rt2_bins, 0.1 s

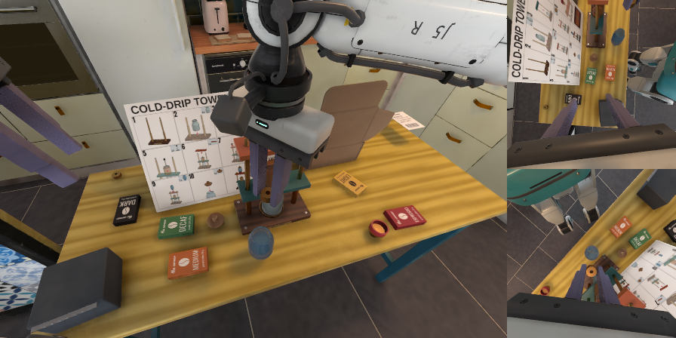R 367 17 236, 0 0 -100, 52 85 0, 25. L 342 336 295, 12 -17 -98, -82 -58 0, 71. Base. Head 8 46. Camera 150 11 519, 69 10 -72, 14 -99 0

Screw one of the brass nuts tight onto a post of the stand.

0 137 122 138 128 128 152 216 128 128 128 128 128 128 114 128 128 128 128 128
